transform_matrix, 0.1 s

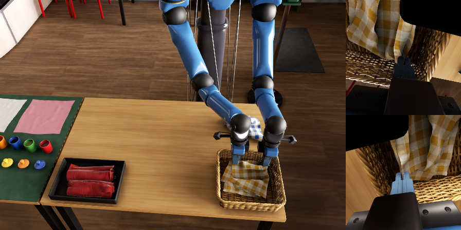R 676 19 69, 7 0 -100, 99 -13 7, 4. L 692 146 68, 7 -1 -100, -99 12 -7, 2. Base. Camera 1440 -238 1156, -70 0 -72, 3 100 -3
right matrix: 0.128 0.989 0.073 0.676 0.992 -0.128 -0.003 0.019 0.006 0.073 -0.997 0.069; gripper: 0.004
left matrix: -0.120 -0.990 0.072 0.692 -0.993 0.120 -0.012 0.146 0.003 -0.073 -0.997 0.068; gripper: 0.002
base: 0.000 0.000 0.000

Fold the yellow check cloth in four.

right matrix: 0.128 0.989 0.073 0.676 0.992 -0.128 -0.004 0.019 0.006 0.073 -0.997 0.089; gripper: 0.000
left matrix: -0.120 -0.990 0.072 0.692 -0.993 0.120 -0.012 0.146 0.004 -0.073 -0.997 0.088; gripper: 0.006
